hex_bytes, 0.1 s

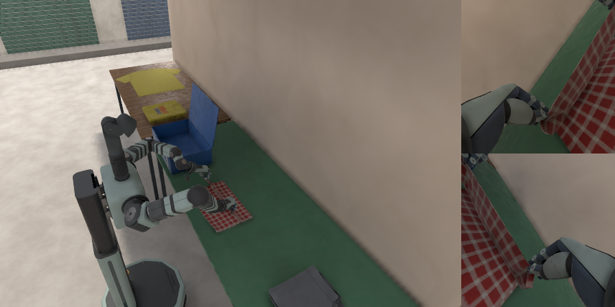R 22 1215 1140, 24 94 24, 63 -34 69, 0, tips 12 34 105, 18 42 105, 2 39 106, -11 38 103. L -120 1217 1386, 32 94 9, -91 34 -25, 0, tips 12 -35 105, 18 -41 105, 4 -40 105, -11 -39 102. Base. Camera 1330, 1 59 80, 100 -2 0

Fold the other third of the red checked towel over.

81C79B8267D17FB80DFFF80080080080080080080080080080080080081A86C8258367FC800FFF800800800800800800800800800800800800800800800
